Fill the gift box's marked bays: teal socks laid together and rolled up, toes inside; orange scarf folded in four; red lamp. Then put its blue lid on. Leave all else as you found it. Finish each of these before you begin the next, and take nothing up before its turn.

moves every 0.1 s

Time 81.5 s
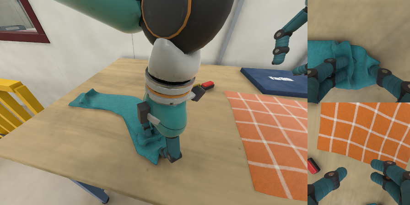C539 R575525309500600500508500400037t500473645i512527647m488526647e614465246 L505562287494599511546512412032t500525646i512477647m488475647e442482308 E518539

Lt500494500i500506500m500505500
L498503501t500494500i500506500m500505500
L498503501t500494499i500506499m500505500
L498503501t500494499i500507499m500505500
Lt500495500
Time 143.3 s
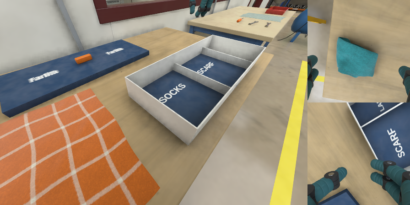C547 R543522383500600500531500405037t500473645i512527647m488526647e589460324 L325529143500600500558500581126t500574645i512427647m488427646e397450140 E466547

hold
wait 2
L503510496500502500500t500501500i500499500
L507521492500503500500
L510530489500505500500t500501500
L511534489500505500500
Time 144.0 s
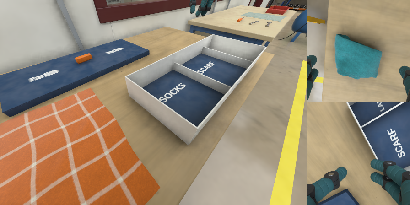C547 R543522383500600500531500405037t500473645i512527647m488526647e589460324 L327535140500600500561500579126t500575645i512426647m488427646e397451139 E466547

L509534492500504500500
L505531496
L502529498
L500528499
L500525500
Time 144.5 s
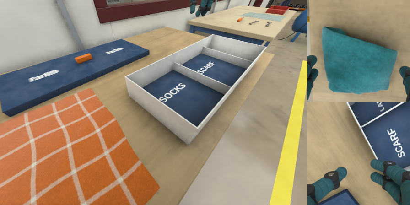C547 R543522383500600500531500405037t500473645i512527647m488526647e589460324 L330554137500600500565500576126t500575645i512426647m488427646e395459140 E466547

L500520500
L500511500
hold
hold
L500502500m500499500
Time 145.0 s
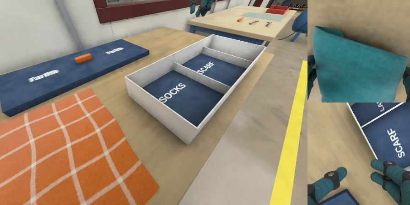C547 R543522383500600500531500405037t500473645i512527647m488526647e589460324 L330559137499600500565501576126t500575645i512426647m488426646e394463140 E466547

Lt500495500i500504500m500505500
Lt500487500i500512500m500513500
Lt500487500i500512500
Lt500489500i500512500m500513500
Lt500491501i500513501m500514501
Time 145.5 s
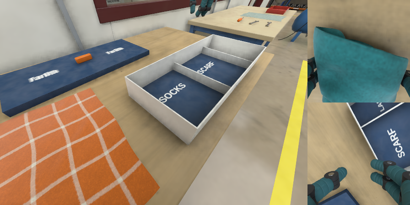C547 R543522383500600500531500405037t500473645i512527647m488526647e589460324 L330559137499600500565501576108t500563645i512438646m488439646e394463140 E466547

Lt500493501i500514501m500514501
Lt500493501i500513501m500514501
Lt500493500i500513500m500513500
Lt500492500i500512500m500513500
Lt500492500i500512500m500513500
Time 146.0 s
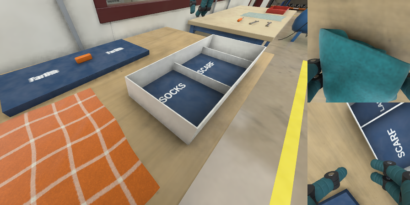C547 R543522383500600500531500405037t500473645i512527647m488526647e589460324 L329559137499600499565501576083t500554646i512452646m488455646e394463140 E466547

Lt500491500i500513501m500513501
Lt500491500i500513501m500512501
Lt500491500i500512500m500512500
Lt500492500i500512500m500512500
Lt500492500i500512500m500512500
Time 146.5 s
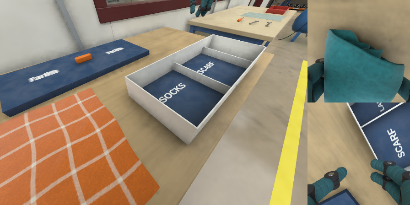C547 R543522383500600500531500405037t500473645i512527647m488526647e589460324 L329559137499600499565502576057t500541646i512466647m488468647e394463140 E466547

Lt500488500i500512500m500510500
Lt500488500i500505500m500505500
Lt500488500i500506500m500505500
Lt500498499i500503499m500503499
Lt500494498i500509498m500509498
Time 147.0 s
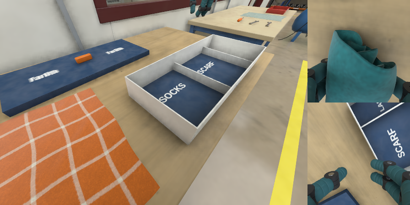C547 R543522383500600500531500405037t500473645i512527647m488526647e589460324 L329559137499600499565501576038t500529645i512473646m488474646e394463140 E466547

Lt500489496i500513497m500512497
Lt500488497i500512498m500512498
Lt500490498i500509499
Lt500493499i500507499m500507499
Lt500497500i500505500m500505500
Lt500499500i500503500m500503500
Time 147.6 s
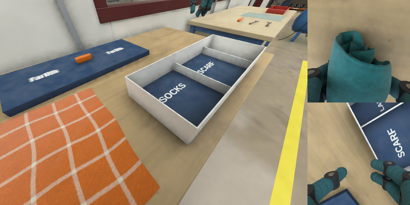C547 R543522383500600500531500405037t500473645i512527647m488526647e589460324 L330559137499600500565501576017t500518643i512484645m488485644e394463140 E466547

Lt500501501i500501501m500501501
Lt500501501
Lt500502501i500500501m500500501
hold
hold
Lt500501501
Li500499501m500499501
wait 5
L501502501
L501493501
L500481501
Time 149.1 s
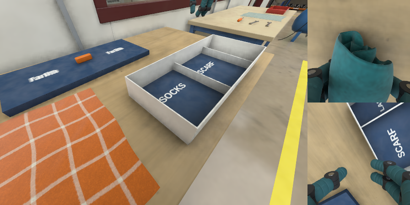C547 R543522383500600500531500405037t500473645i512527647m488526647e589460324 L330558137500600500565500576023t500523645i512483647m488484647e394462140 E466547

L499467500i500501500m500501500
L501460500
L500458500
L500461500
L500469500
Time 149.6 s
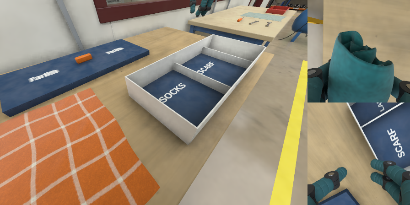C547 R543522383500600500531500405037t500473645i512527647m488526647e589460324 L330539137499600500565500576023t500523646i512483647m488483647e398448138 E466547

L500479500
L500490500
L500497500
hold
hold
hold
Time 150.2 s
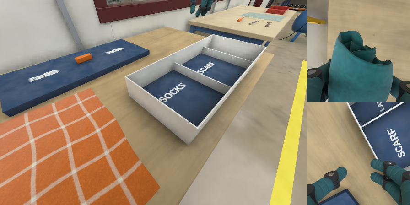C547 R543522383500600500531500405037t500473645i512527647m488526647e589460324 L330532137500600500565500576023t500523646i512483647m488483647e399445138 E466547

L505499505
L511498511
L519497518
L526496526500501500500
L532495531
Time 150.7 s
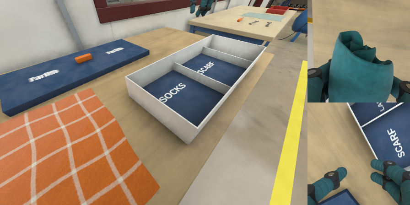C547 R543522383500600500531500405037t500473645i512527647m488526647e589460324 L340530147500600500565500576023t500523646i512483647m488483647e403437137 E466547

L535495534e514478497
L536494536
L536494536
L536495536500501499500
L536495536
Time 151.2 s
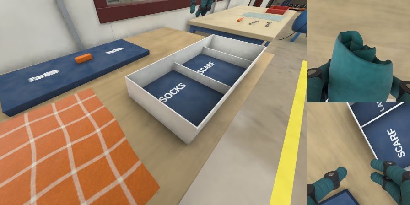C547 R543522383500600500531500405037t500473645i512527647m488526647e589460324 L360528167500600500566501575023t500523646i512483647m488484647e411426137 E466547

L535495535
L535495536
L536495536
L536495535500501499500
L536494536
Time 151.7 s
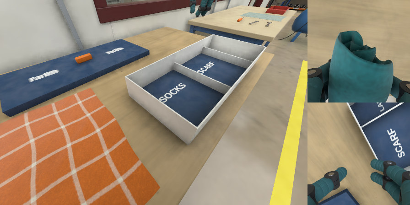C547 R543522383500600500531500405037t500473645i512527647m488526647e589460324 L379525187500600499567500574023t500523646i512483647m488484647e413421139 E466547

L536495536
L537496535
L537497535
L537497535500501500500
L537497535
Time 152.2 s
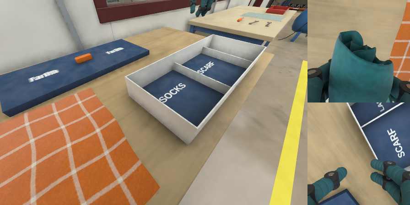C547 R543522383500600500531500405037t500473645i512527647m488526647e589460324 L400523207500600499568501574023t500523646i512483647m488484647e406428141 E466547

L533498531
Re500500500 L530498529e465581513
L531498530
L535498533500501500500
L538499534
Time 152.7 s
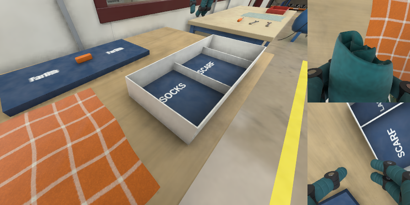C547 R543522383500600500531500405037t500473645i512527647m488526647e589460324 L419522225500600500568500573023t500523646i512483647m488484647e388467154 E466547

L539499535500501500500
L539499534e495523568
L539499533e499503565
L539500533e504495563
L539500533500501499500e509492561
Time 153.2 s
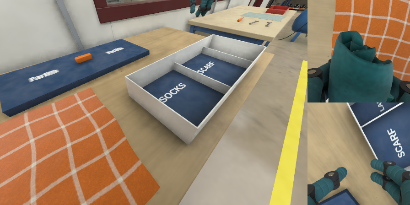C547 R543522383500600500531500405037t500473645i512527647m488526647e589460324 L440521244500600500568500573023t500523646i512483647m488484647e386477191 E466547

L540500533e514494560
L539501533e518491557
L539501533e522493553
L540501533
L540502532501501500500
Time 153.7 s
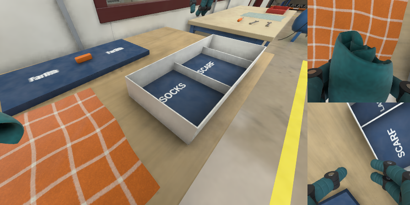C547 R543522383500600500531500405037t500473645i512527647m488526647e589460324 L462522262500600500569500572023t500523646i512483647m488484647e397474223 E466547

L540502531
L540502531
L539502532
L540502532500501499500
L540502532
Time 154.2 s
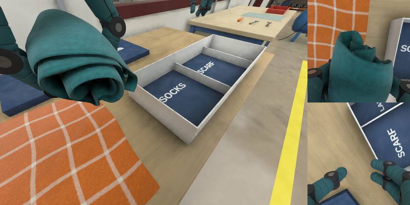C547 R543522383500600500531500405037t500473645i512527647m488526647e589460324 L484523280500600499570501571023t500523646i512483647m488484647e417475244 E466547

L540502532
L540502531
L540502531
L539502532501501500500
L540502532
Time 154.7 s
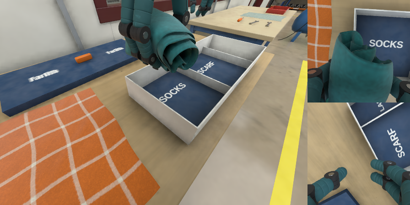C547 R543522383500600500531500405037t500473645i512527647m488526647e589460324 L506525298500600499571501571023t500523646i512483647m488484647e442472257 E466547

L541502532
L536508529
L529518524
L519527516
L508532507
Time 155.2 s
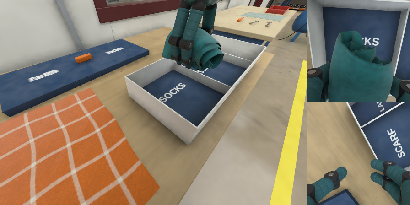C547 R543522383500600500531500405037t500473645i512527647m488526647e589460324 L522534311500600499571501571023t500523646i512483647m488484647e466473261 E466547

L501534502
L499532500
L500530500
L501530500
L500528500
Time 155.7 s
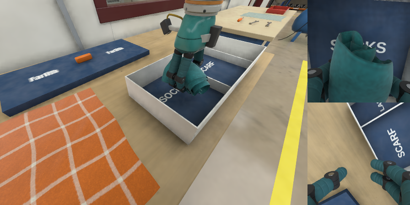C547 R543522383500600500531500405037t500473645i512527647m488526647e589460324 L522552311500600500571500571023t500523646i512483647m488484647e469482259 E466547

L500523500
L500515500
L500507500
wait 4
L500499500
hold
hold
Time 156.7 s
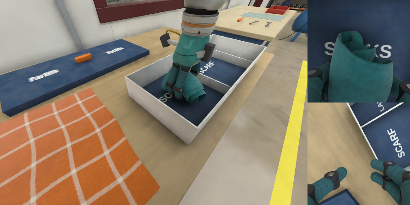C547 R543522383500600500531500405037t500473645i512527647m488526647e589460324 L522557311500600500571500571023t500523646i512483647m488484647e471486258 E466547

hold
Lt500502500i500498500m500498500
L500499500t500514501i500484501m500484501
Lt500527501i500469501m500469501
Lt500528499i500468499m500467499
hold
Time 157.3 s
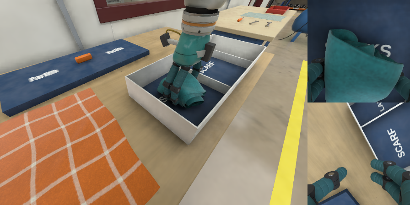C547 R543522383500600500531500405037t500473645i512527647m488526647e589460324 L522557311500600500571500571080t500550646i512453648m488453648e471485258 E466547

hold
hold
Lt500501500i500498500
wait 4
L500499499
hold
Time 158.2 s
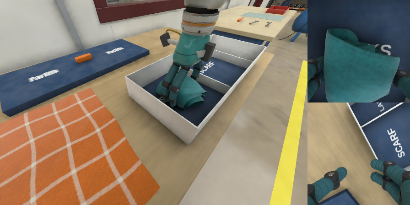C547 R543522383500600500531500405037t500473645i512527647m488526647e589460324 L522557311500600500571500571092t500555645i512446647m488446646e470485258 E466547

L500499500
L500499501
hold
L500499500
hold
